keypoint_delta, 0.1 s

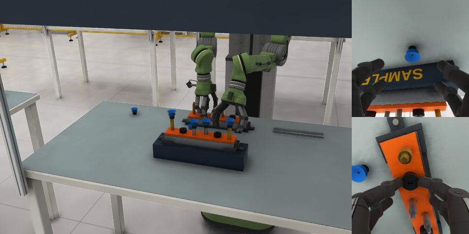R 116 668 1474, 7 100 -5, 55 0 84, 19, tips 18 -17 145, 18 18 146, -18 39 148, -18 -38 148. L 180 645 1281, -26 88 -39, 83 0 -56, 80, tips 18 48 146, 18 -48 147, -18 -48 146, -18 48 147. Base. Camera 726, -1 42 91, 100 3 0

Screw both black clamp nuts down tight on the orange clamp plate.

R499499498504499513493499484t500529484i500456471m500500500r500500500 L500500500504500498496500503t500500500i500500500m500499500r500500500 B500500500
